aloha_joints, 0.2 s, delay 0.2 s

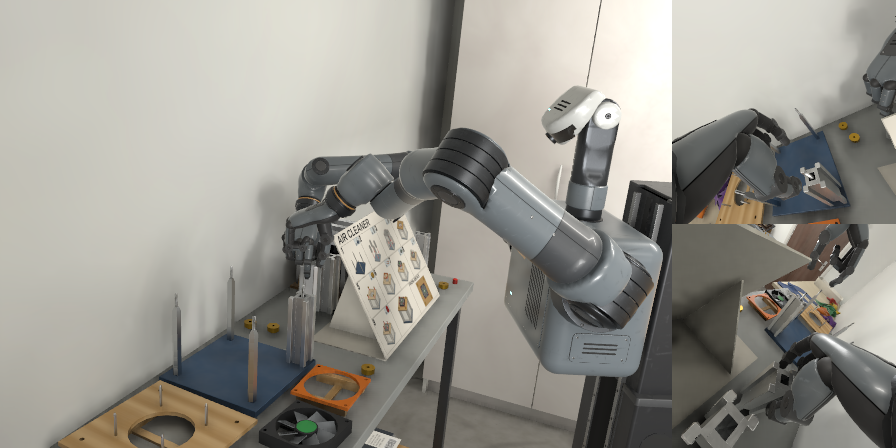R joints 62 91 -62 91 134 -72 -70, 541 -377 139, 0 0 -100, 20 98 0, 33, tips 17 12 124, 27 80 125, 6 44 75, -13 40 67. L joints 124 37 -101 109 76 -58 96, 543 -134 254, 7 -5 -100, -98 19 -8, 31, tips 17 -13 124, 26 -79 125, 6 -43 74, -13 -40 67. Torso joints 636. Base. Camera 515 1078 697, -3 -96 -29, -100 1 6
[2.171, 0.651, -1.763, 1.903, 1.326, -1.008, 1.679, 0.33, 0.017, -0.013, 0.124, 0.026, -0.079, 0.125, 0.006, -0.043, 0.074, -0.013, -0.040, 0.067, 1.085, 1.588, -1.084, 1.581, 2.331, -1.258, -1.229, 0.34, 0.017, 0.012, 0.124, 0.027, 0.080, 0.125, 0.006, 0.044, 0.075, -0.013, 0.040, 0.067, 0.636, 0.000, 0.000, 0.000]

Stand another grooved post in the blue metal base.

[2.171, 0.650, -1.763, 1.903, 1.326, -1.008, 1.679, 0.33, 0.016, -0.013, 0.124, 0.026, -0.079, 0.125, 0.006, -0.044, 0.074, -0.013, -0.040, 0.067, 1.078, 1.584, -1.085, 1.578, 2.328, -1.249, -1.235, 0.34, 0.017, 0.015, 0.123, 0.026, 0.078, 0.125, 0.006, 0.044, 0.075, -0.013, 0.040, 0.067, 0.636, 0.000, 0.000, 0.000]
